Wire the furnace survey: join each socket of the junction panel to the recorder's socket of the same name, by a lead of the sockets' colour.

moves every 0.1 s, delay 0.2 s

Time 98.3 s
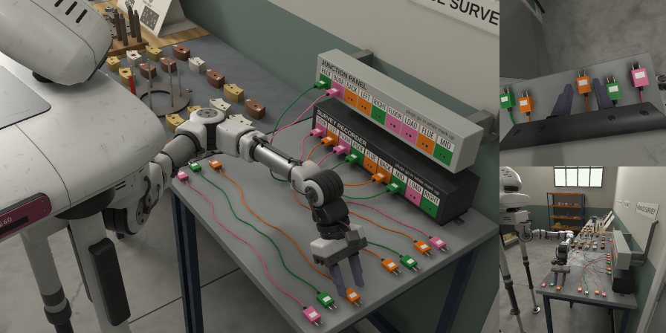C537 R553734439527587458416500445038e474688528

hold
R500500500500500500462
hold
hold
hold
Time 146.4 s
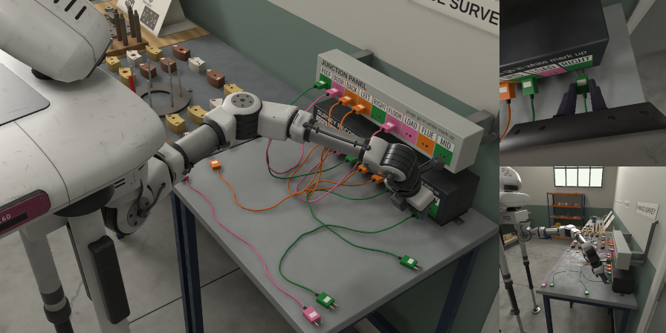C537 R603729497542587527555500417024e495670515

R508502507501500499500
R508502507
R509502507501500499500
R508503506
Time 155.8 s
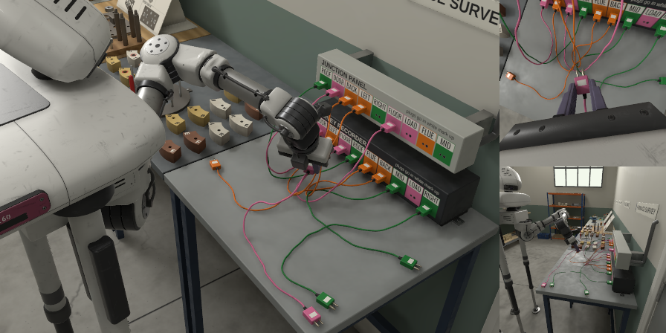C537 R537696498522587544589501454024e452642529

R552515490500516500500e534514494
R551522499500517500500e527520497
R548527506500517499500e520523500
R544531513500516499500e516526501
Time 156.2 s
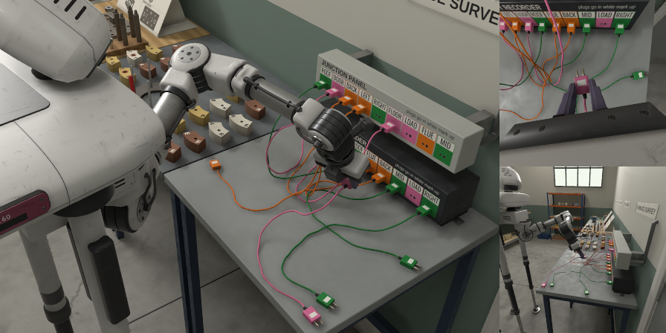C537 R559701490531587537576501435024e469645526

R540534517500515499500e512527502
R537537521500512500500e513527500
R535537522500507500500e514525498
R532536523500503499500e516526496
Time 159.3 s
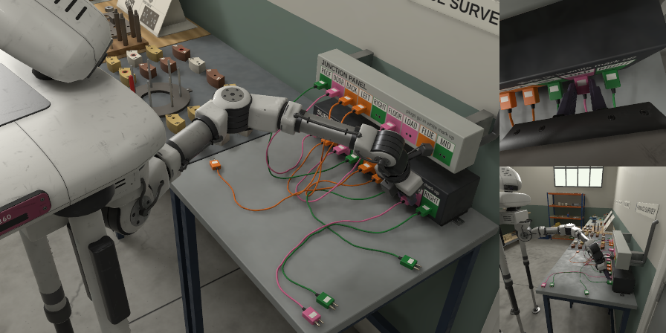C537 R599729509541587527555500417024e489669520

hold
R498499499500500500514
hold
hold
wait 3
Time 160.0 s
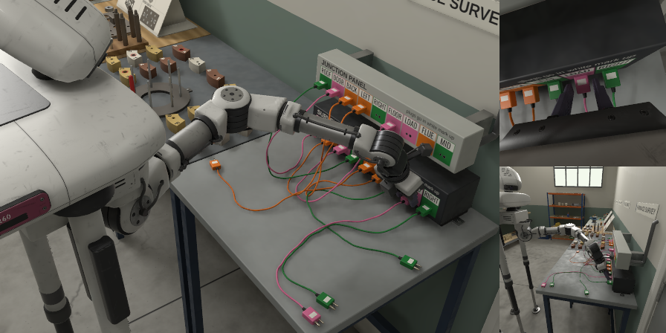C537 R599729509542587527555500417038e489669520

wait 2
R497494498
R494488495500501500500
R492483489500506500500
R492483484500513500500
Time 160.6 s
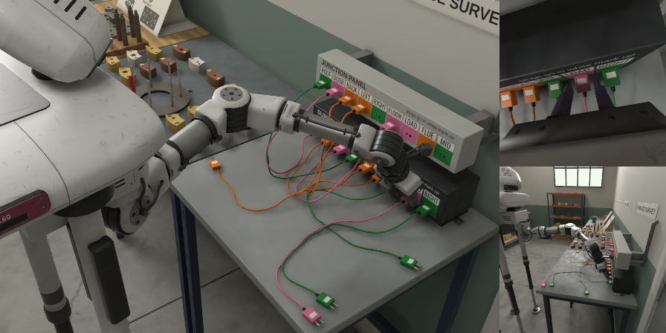C537 R598728509541587527555500417038e488668520

R494485480500517500500e489492506
R495489478500518500500e490493505
R496492476500519500500
R496494475500519500500
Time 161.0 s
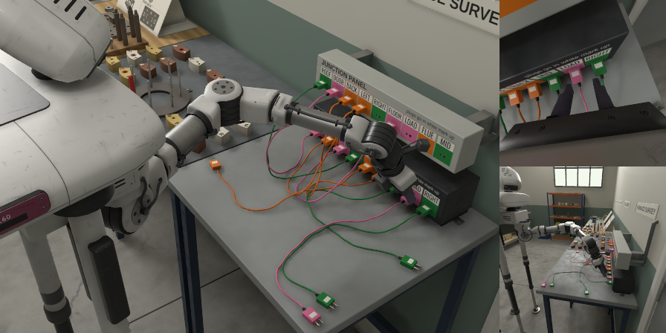C537 R595721503545587520541500409038e484665523

R497496474500519501500
R497498474500519501500
R497499473500519500500
R497500474500519500500e499504501
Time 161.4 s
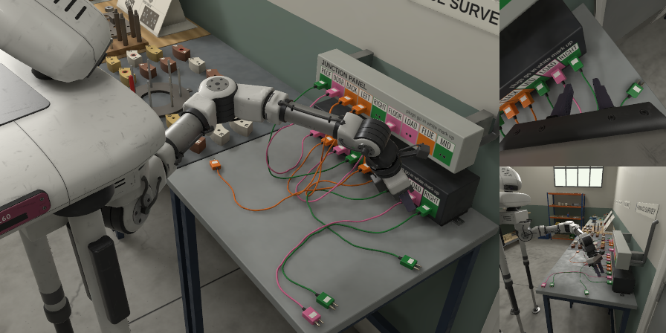C537 R593718492549587507514500401038e482665524

R497501474500519500500e501505500
R497503474500519500500e501506500
R497506474499519500500e503508499
R497508475499519500500
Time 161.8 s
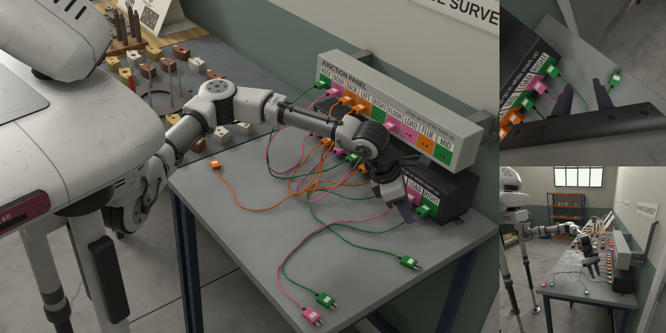C537 R592718481549587493486500401038e481667525

R497511477500519500500
R497514479500519500500
R497517482500518500500
R497517487500516500500
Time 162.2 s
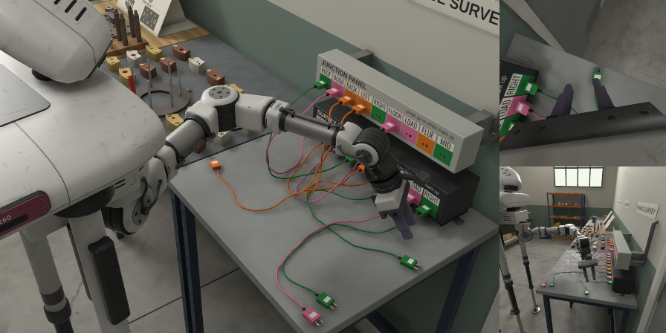C537 R590722471545587480459500409038e483671524

R498514492500512500500
R499510496500508500500
R500505499500504500500
R500502500
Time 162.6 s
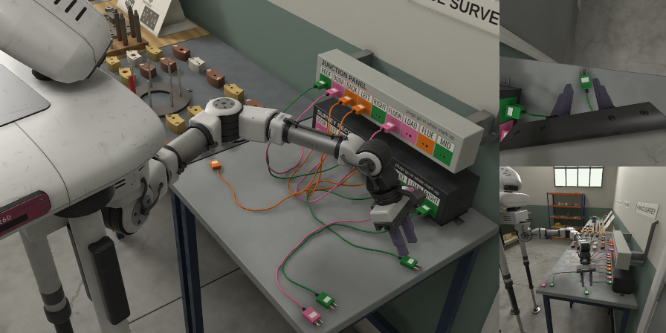C537 R589728465540587469439500421038e485678523

hold
hold
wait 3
R502507499e502498499
R503514497500499500500e505501497
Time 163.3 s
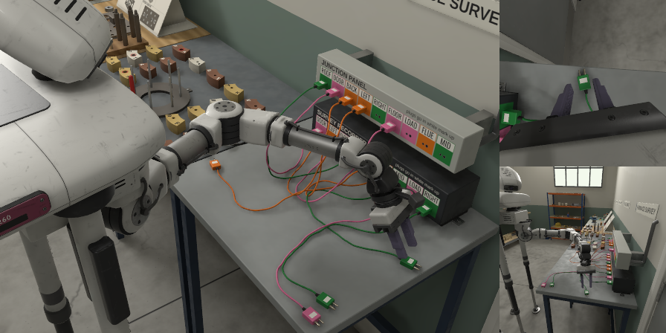C537 R589729464539587468436500423038e485680523

R503517497e504508497
R501517498e502510498
R500511500
hold
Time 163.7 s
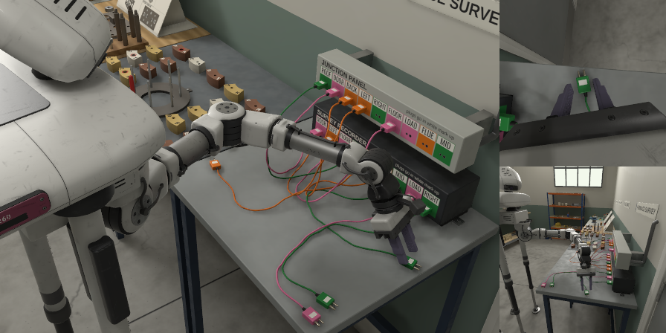C537 R590734463539587468437500422038e486681522

hold
R500500500500500500462
hold
hold
hold
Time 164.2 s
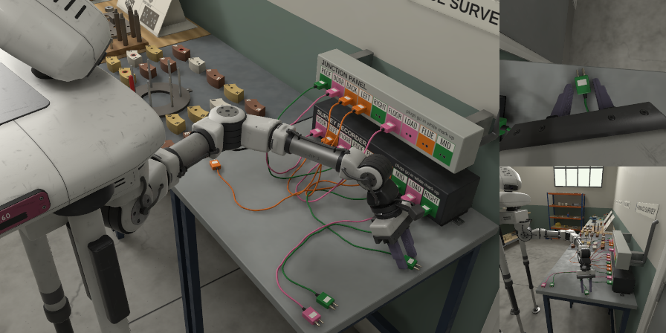C537 R590737463539587468437500422038e486682522

hold
hold
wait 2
R500493500
R500484500500499500500
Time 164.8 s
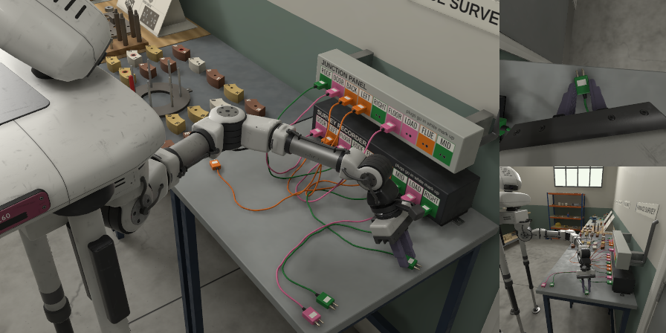C537 R590737463539587468437500422024e486682522

R500476502500493500500
R500472505500487500500e497478503
R500471508500483500500
R500472510500481500500
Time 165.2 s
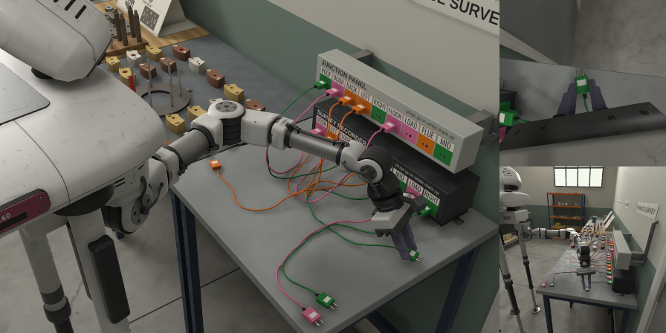C537 R590730464541587471442500418024e486680522

R500472512500481500500
R500473512500481500500e496475500
R500473513500481500500
R500473514500481500500
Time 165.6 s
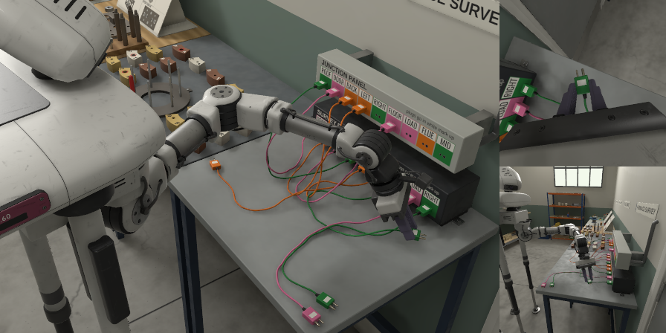C537 R590718468547587483467500406024e484670523

R501474515500481500500
R501474516500481500500
R502475516500480500500e501477494
R502475517500480500500
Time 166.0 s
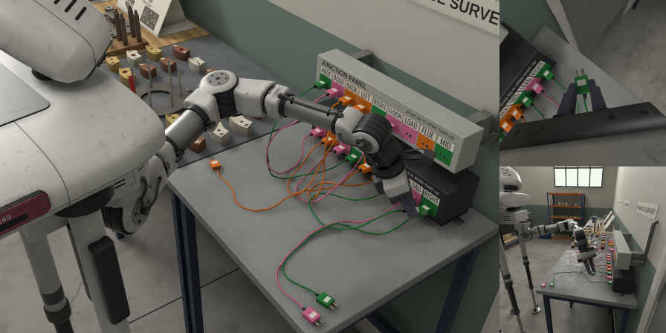C537 R590707474550587497494500400024e483660523

R503476518500481500500
R505477519500481500500
R508479520500481500500
R510482521500481500500e512486487
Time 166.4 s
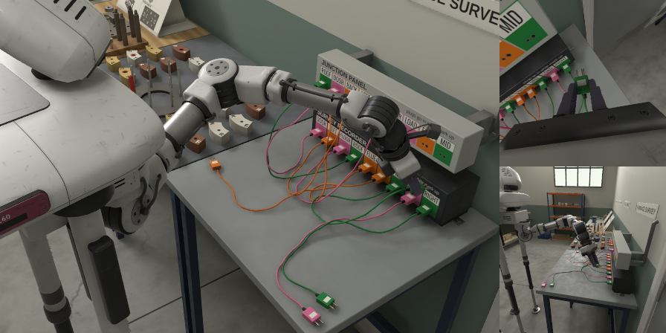C537 R591696482548587511523500403024e484652520

R513488521500482500500e514489486
R515493520500483500500e515494486
R515498516500489500500e514499489
R514500511500495500500
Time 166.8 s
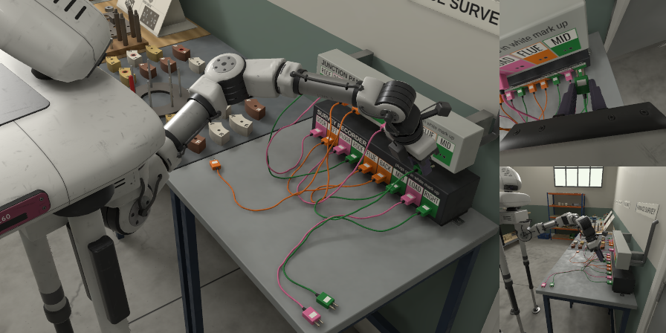C537 R596690491543587524549500413024e488646515

R508501506
hold
hold
R500500500
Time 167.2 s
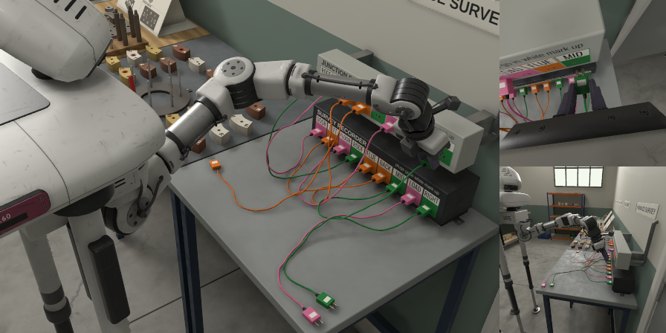C537 R601690495541587527555500417024e493647511

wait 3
R501500502
R504500504
R507500505
R509500506
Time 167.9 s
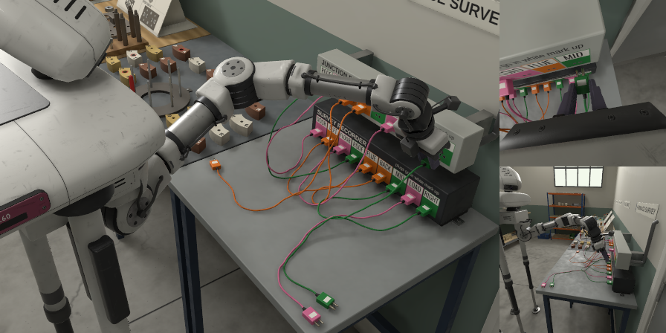C537 R601690495541587527555500417024e493647511

R509500507
R509501507501499499500
R509501506
R509502506501500499500
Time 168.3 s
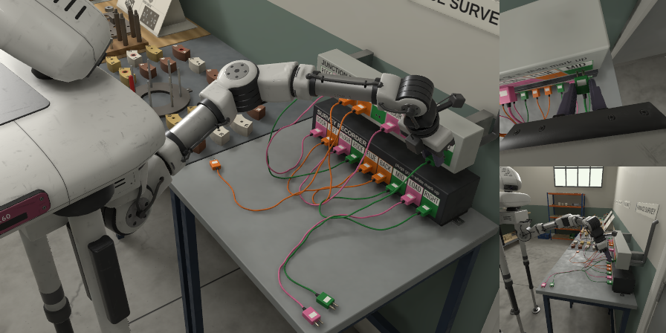C537 R605689497541587527555500416024e495648510

R508502506
R507502506501500498500
R508503506
R507502505
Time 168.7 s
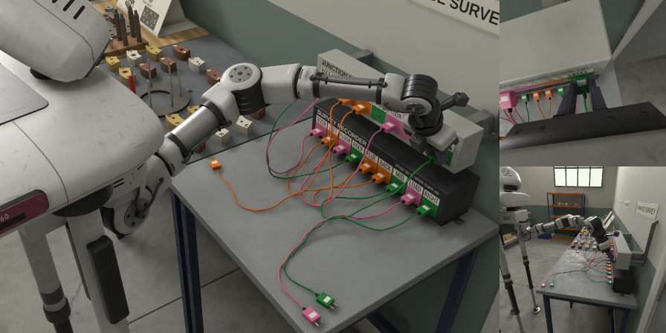C537 R607690499541587528555500417024e497649508

R503501503500500499500
R499500500e496496502
R498500500500500500500e497496501
Re499498500
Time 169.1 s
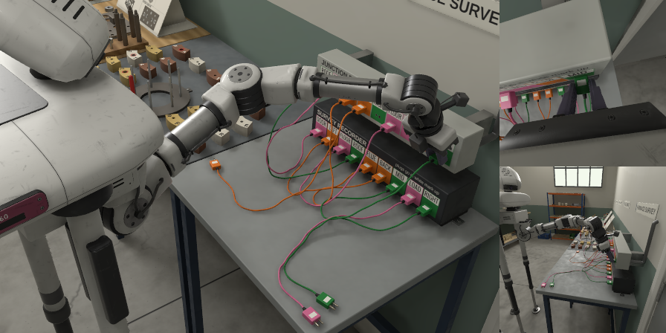C537 R607690499541587528555500417024e497649508

hold
hold
R499500500499500500514
hold
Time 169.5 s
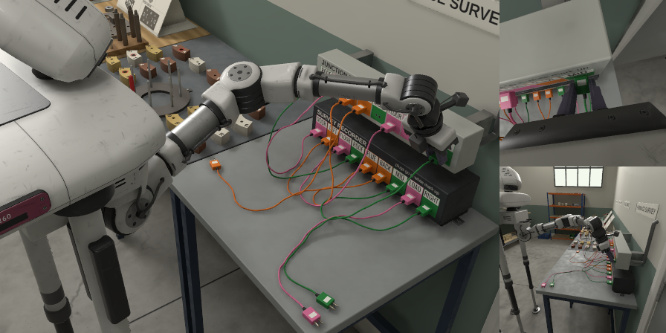C537 R607690499541587528555500417024e496648509

hold
hold
hold
hold
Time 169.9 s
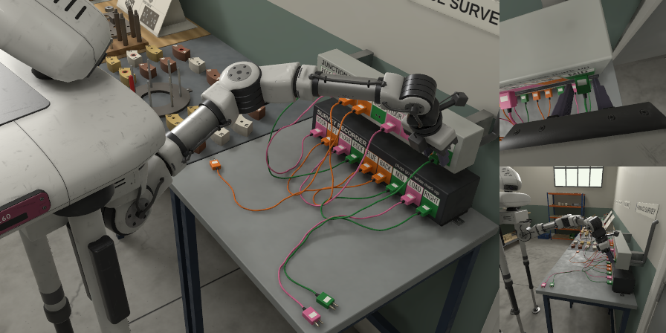C537 R606690499541587527555500417038e496648509

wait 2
R497494497
R493489494500501500500
R484487486500506500500
R475489478500511500500e479490513
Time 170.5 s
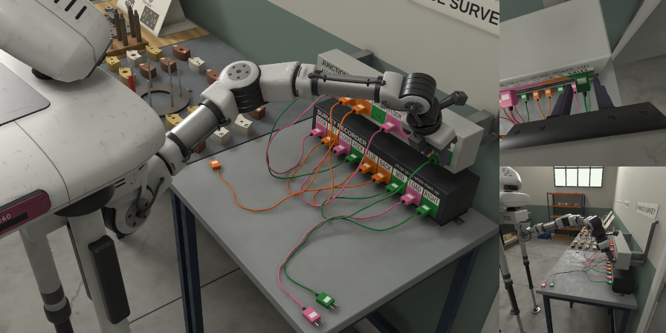C537 R605688498541587527555500417038e496648509

R469495472500515500500e474492517
R466501467500517500500e473497518
R465507466500518500500e474502518
R464511466500519501500e476505517
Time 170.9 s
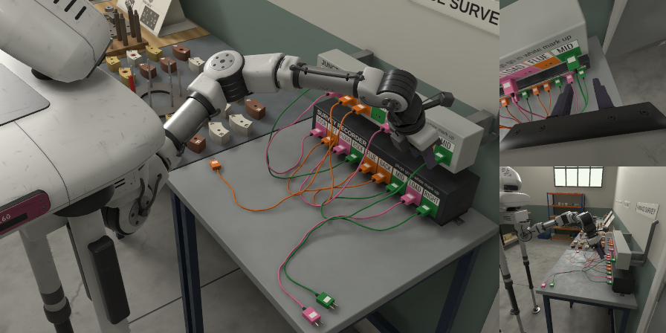C537 R594684488546587520540500408038e488644514

R465513466500519501500e479507515
R465513466500519500500e481510514
R466515466500518500500e482511513
R466517467499518501500e485512511
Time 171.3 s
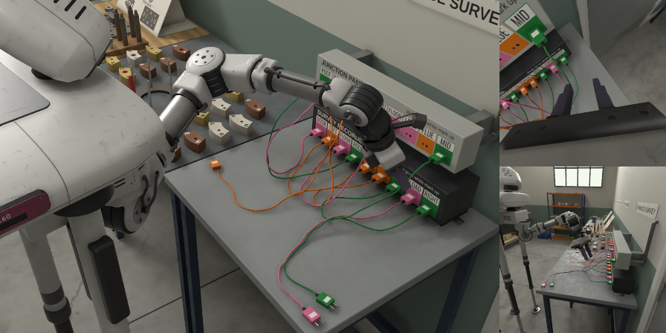C537 R579689474549587507514500401038e478646521

R466520468500519501500e486513510
R467522468500519500500e488514509
R468525469500518500500
R469527471499518501500
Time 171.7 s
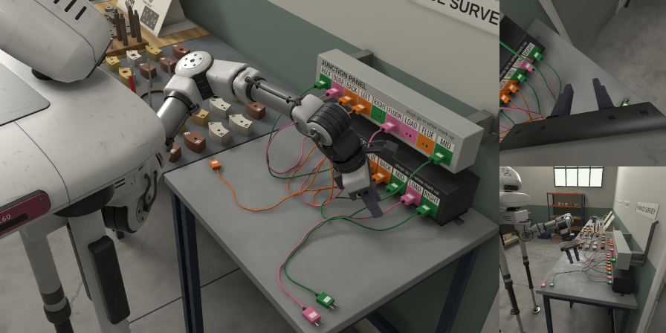C537 R564696461549587494487501401038e471650527

R471529472499518501500
R471531474500518500500e495520505
R473534475500519500500e495519505
R474536477500519500500e496521504
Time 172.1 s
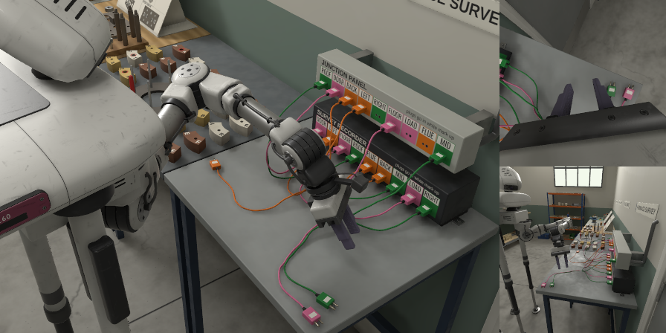C537 R551708449546587481461500408038e467659530

R477537480500517500500
R481535483500515500500
R488527489500511501500
R494517495500507501500
